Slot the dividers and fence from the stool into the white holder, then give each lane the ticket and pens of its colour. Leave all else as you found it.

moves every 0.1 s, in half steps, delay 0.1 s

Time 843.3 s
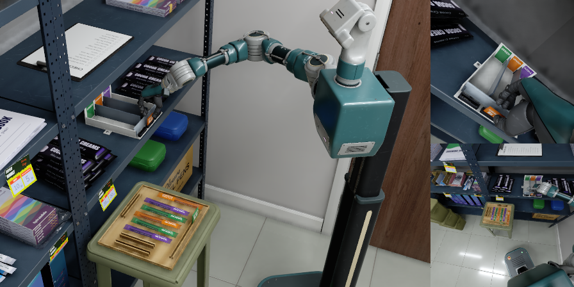C538 R454785669493600501405493532020t515532624i524566626m507568626r490540566l478538559e549732710

R570486436500502498500i500495500m499494500
R578492428m499494499
R575498419
R570504414498502498500e479506484
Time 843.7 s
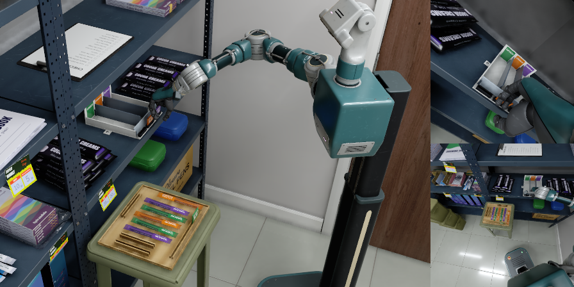C538 R468783656494600502406494533016t515532624i524562626m506563626r490540566l478539560e549733710

R564510407499502496500
R555514401499502496500
R549518400
R545520399501502496500
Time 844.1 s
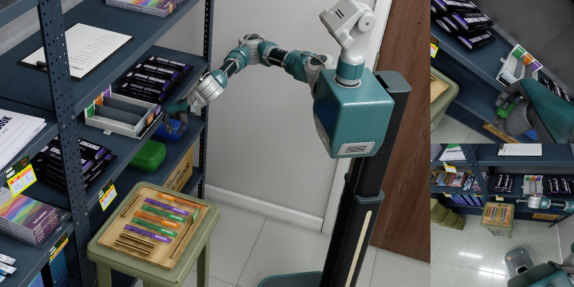C538 R480785637496600501406496534015t515532624i524562626m506562625r490540566l478539560e540737702

R543522398501502496500
R543522396498502498500e448532424
R543520398498502498500
R543520398
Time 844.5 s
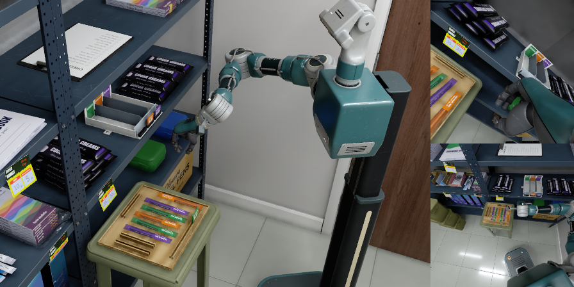C538 R488789618497600501407497536015t515532624i524562626m506562625r490540566l478539560e532743690

R543522398500502498500
R543524398498502498500e468534406
R540530404498502498500e476530407
R536538411e487534414
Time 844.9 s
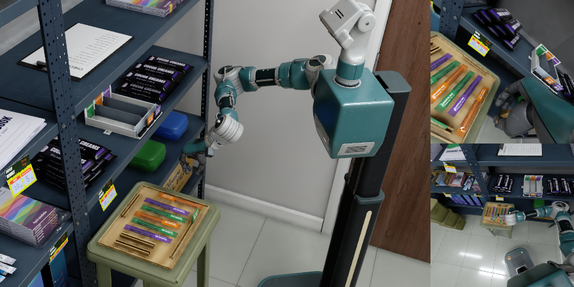C538 R497794595499600500407499537015t515532624i524562626m506562625r490540566l478539560e522752666

R531546427e496534430
R525548446
R518540463
R513530476
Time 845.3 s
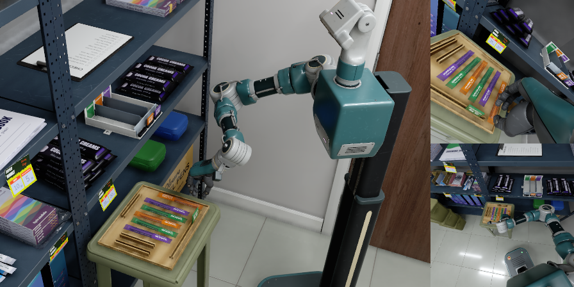C538 R502803582500600500407500538015t515532624i524562626m506562625r490540566l478539560e522758655

R507514487
R503504495
hold
R502500498
R500502498
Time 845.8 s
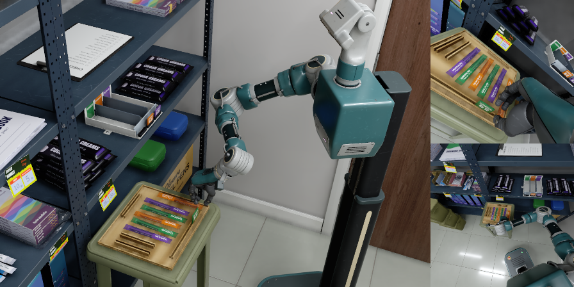C538 R504807579500600500407500537015t515532624i524562626m506562625r490540566l478539560e523760652

R493508493
R484518487500500498500
R479528484
R481534484500498500500
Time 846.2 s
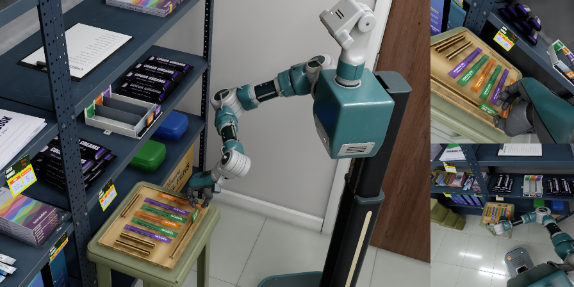C538 R501810577501600500407501538015t515532624i524562626m506562625r490540566l478539560e523761650

R488534489
R497528495
R502516498
Re498496500
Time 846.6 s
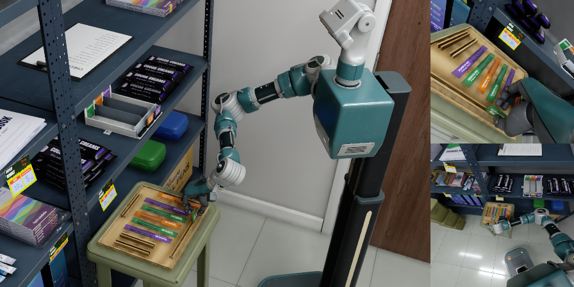C538 R499816576501600500407501537015t515532624i524562626m506562625r490540566l478539560e524763649

hold
hold
Ri500496500m500497500
Rt500503501i500494500m500495500
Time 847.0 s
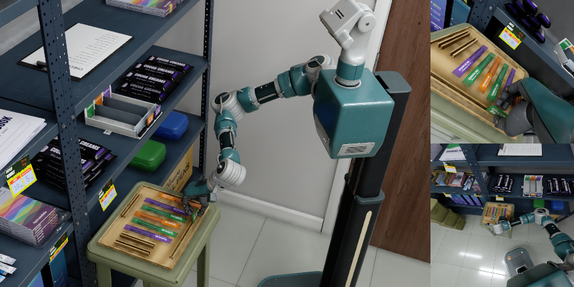C538 R499816576500600500407500537015t515532624i524561626m506561625r490540566l478539560e523762649

Ri500494500m500495500
Rt500504500i500494500m500495500
Rt500506500i500494500m500495500
Rt500506500m500495500
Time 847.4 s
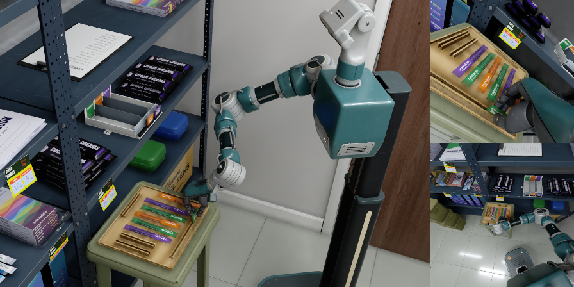C538 R499816576500600500407500537003t515536625i524554626m506555625r490540566l478539560e524762649

R500496498t500503500m500496500
R500482498t501505498i499496498m500499499r500500499l501500499
R502464498t501507497i498495498m500498498r500500497l501500497
R502444500
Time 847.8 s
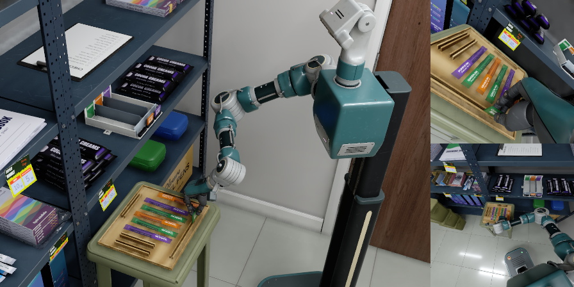C538 R499813576500600500407500537001t515537625i524552626m506554626r490540565l479539558e523761649

R499430506t501506498i499497499r500500497l500500497
R490424531498500502500r500500497e485462534
R478428557496500501500l500501498
R467446581494500501500
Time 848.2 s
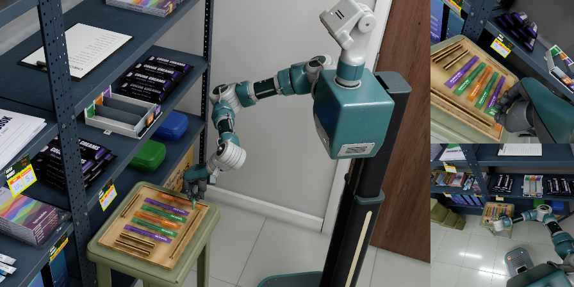C538 R497800580500600499407500537001t515537624i524552626m506554625r490540561l478539556e521757652

R463466593493500503500r500501498l500501498
R460474598491500504500e529470608
R460476598491500504500e538468607
R460476598491500502500e545468603
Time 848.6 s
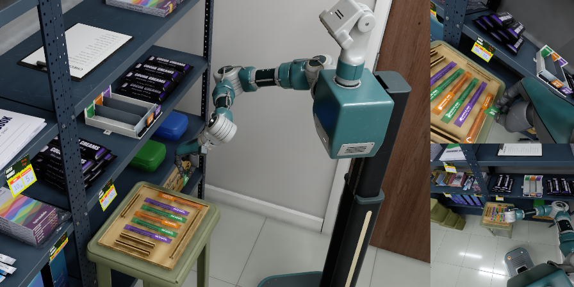C538 R488792602497600492407500537001t515537624i524552626m506554625r490541559l478541553e526748678

R462476596493500503500e548466595
R462476598493500505500e554464588
R460476598491500504500e559466583
R458478598491500504500e559468573
